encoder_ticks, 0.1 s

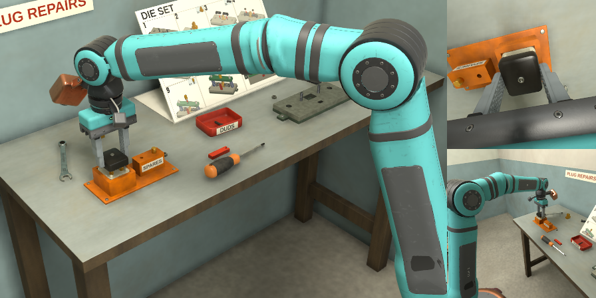R joints -33 14 91 0 75 25, 679 398 80, 0 0 -100, -14 99 0, 51. Base. Camera -375 789 801, 71 -46 -54, -54 -84 0
1675,2210,3080,2048,2900,2332,51,0,0,2048

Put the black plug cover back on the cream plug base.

1676,2211,3081,2048,2899,2326,48,0,0,2048
